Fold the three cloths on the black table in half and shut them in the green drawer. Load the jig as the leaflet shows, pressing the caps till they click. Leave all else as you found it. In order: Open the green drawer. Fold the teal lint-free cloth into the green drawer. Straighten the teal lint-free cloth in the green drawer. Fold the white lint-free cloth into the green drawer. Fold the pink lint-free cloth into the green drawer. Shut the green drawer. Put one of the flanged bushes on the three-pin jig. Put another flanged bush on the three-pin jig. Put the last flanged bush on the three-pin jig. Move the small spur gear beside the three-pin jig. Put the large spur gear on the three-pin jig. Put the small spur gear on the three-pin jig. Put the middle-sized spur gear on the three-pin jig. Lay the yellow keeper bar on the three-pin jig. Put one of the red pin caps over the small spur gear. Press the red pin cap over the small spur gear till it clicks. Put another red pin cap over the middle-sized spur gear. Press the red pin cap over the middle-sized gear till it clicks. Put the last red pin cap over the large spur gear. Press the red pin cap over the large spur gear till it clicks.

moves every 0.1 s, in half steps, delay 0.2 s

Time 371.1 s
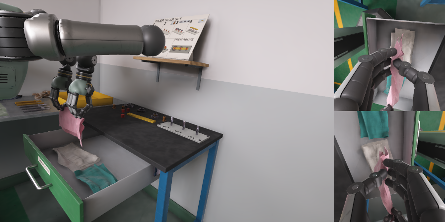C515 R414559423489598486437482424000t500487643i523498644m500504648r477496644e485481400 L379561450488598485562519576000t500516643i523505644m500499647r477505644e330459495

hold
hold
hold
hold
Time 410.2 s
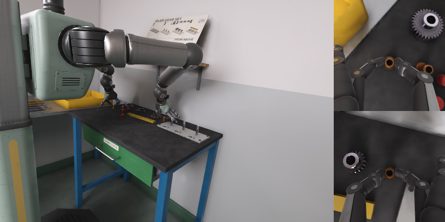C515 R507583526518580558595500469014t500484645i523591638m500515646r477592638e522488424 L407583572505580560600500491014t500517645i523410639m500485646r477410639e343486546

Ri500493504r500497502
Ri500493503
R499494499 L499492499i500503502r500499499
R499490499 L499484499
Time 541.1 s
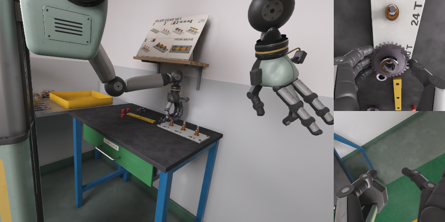C515 R571521351538591518542500409050t500465645i523602629m500533647r477603629e512452273 L517572501500600502436501424075t500546645i523461647m500454647r477460647e441530458

L496506500
L496504500
hold
hold
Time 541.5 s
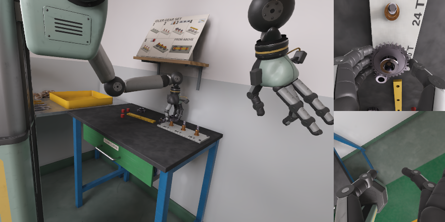C515 R571521351538591518542500409050t500465645i523602629m500533647r477603629e512452273 L516575501500600502436502424075t500546645i523461647m500454647r477460647e440530458

hold
L498498499
L497500501
L497502501
L497504501
L498504499
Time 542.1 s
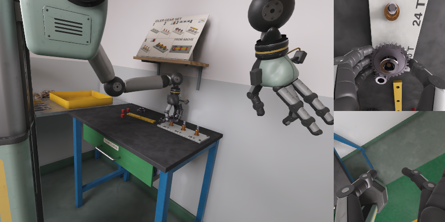C515 R571521351538591518542500409050t500465645i523602629m500533647r477603629e512452273 L516575501500600502436502424075t500546645i523461647m500454647r477460647e439531458

L498504499
L497504501
L497504501
L498506499
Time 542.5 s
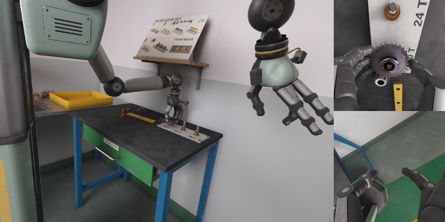C515 R571521351538591518542500409050t500465645i523602629m500533647r477603629e512452273 L517577501500600502436502423075t500546645i523461647m500454647r477460647e439531459

L498508499
L496508500
L497506501
L497506501
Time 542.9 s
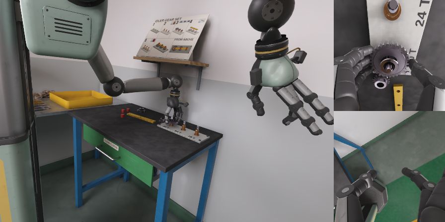C515 R571521351538591518542500409050t500465645i523602629m500533647r477603629e512452273 L517580501500600502436502423075t500546645i523461647m500454647r477460647e438531459

L498506499
L498506499
L497506501
L497504501
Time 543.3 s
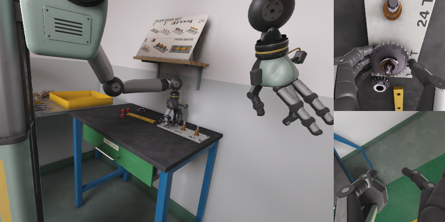C515 R571521351538591518542500409050t500465645i523602629m500533647r477603629e512452273 L516582501500600502436502423075t500546645i523461647m500454647r477460647e438531460

hold
L497496501
L497496501
hold
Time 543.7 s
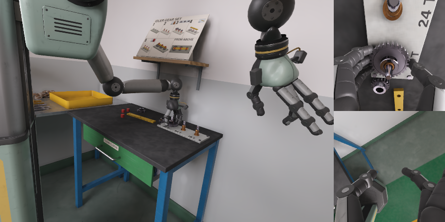C515 R571521351538591518542500409050t500465645i523602629m500533647r477603629e512452273 L516583501500600502436502424075t500546645i523461647m500454647r477460647e438531461

hold
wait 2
L498500499t500483499i500509499m500508500r500509499
Lt500493500i500504500m500503500r500504500
Lt500501500i500499500m500499500r500499500
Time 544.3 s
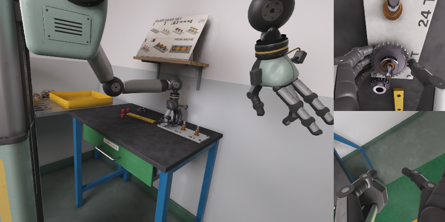C515 R571521351538591518542500409050t500465645i523602629m500533647r477603629e512452273 L516583501500600502436502423075t500546645i523461647m500454647r477460647e438531460

hold
Lt500501500i500499500m500499500r500499500
Li500499500m500499500r500499500
Lt500502500i500498500m500498500r500498500
Lt500506500i500493500m500494500r500492500
Lt500510500i500487500m500491500r500487500
Lt500508500i500488500
Lt500504500m500496500
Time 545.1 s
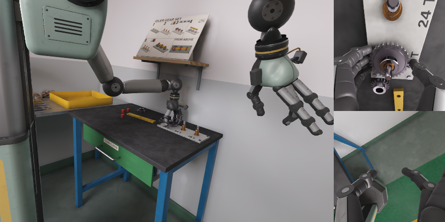C515 R571521351538591518542500409050t500465645i523602629m500533647r477603629e512452273 L517583501500600502436502424082t500550645i523457647m500451647r477456647e437531460

Lm500500499r500498500
Lt500499500m500501500
Lm500501500
hold
hold
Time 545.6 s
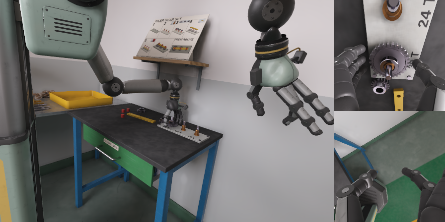C515 R571521351538591518542500409050t500465645i523602629m500533647r477603629e512452273 L517583501500600502436502424094t500556645i523446647m500445646r477445647e437531460

L497492501
L496486500498498499500
L496478500
L495476502
L495474504
L495476506
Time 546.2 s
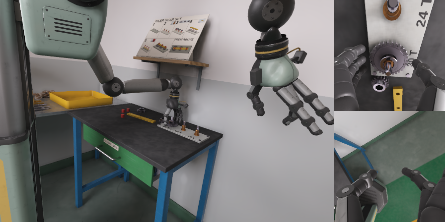C515 R571521351538591518542500409050t500465645i523602629m500533647r477603629e512452273 L516581501501600501436501423093t500556645i523446647m500445647r477445647e438531459

L494482508497498501500
L490488511497496501500
L487490516500494500500
L482492522500492500500t500499500i500501500m500502500r500501500
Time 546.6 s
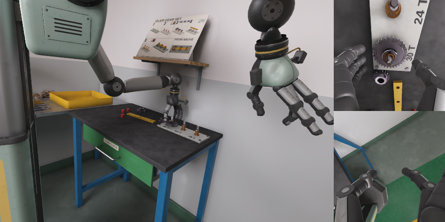C515 R571521351538591518542500409050t500465645i523602629m500533647r477603629e512452273 L516576502501600500437501423093t500556645i523446647m500445647r477445647e439531458

L479494528500492500500i500499500m500501500r500499500
L481494528500494500500t500493500i500503500m500504500r500503500
L481496528500494500500t500499500i500501500m500502500r500501500
L481496528500492500500t500497500i500504500m500505500r500504500
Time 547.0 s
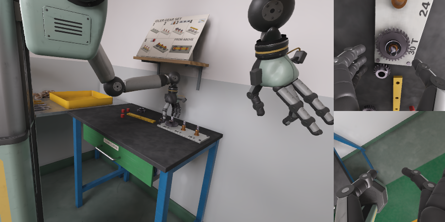C515 R571521351538591518542500409050t500465645i523602629m500533647r477603629e512452273 L513574505500600500440500420092t500556645i523446647m500446647r477446647e439531459

L482498527500492500500t500498500i500504500m500505500r500504500
L483500525500492500500t500496500i500506500m500505500r500506500
L484502523500492500500t500493500m500505500
L484504523500492500500t500491500i500505500m500505500r500505500
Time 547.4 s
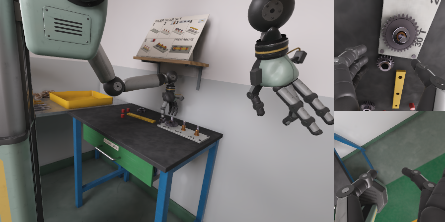C515 R571521351538591518542500409050t500465645i523602629m500533647r477603629e512452273 L509574512500600500445500416084t500552645i523449647m500450646r477449647e438531461

L485504521500492500500t500491500i500504500m500505500r500504500
L487504520500492500500t500494500i500505500m500505500r500505500
L489504517500494500500t500501500i500505500m500505500r500505500
L492502512t500499500i500505500r500505500
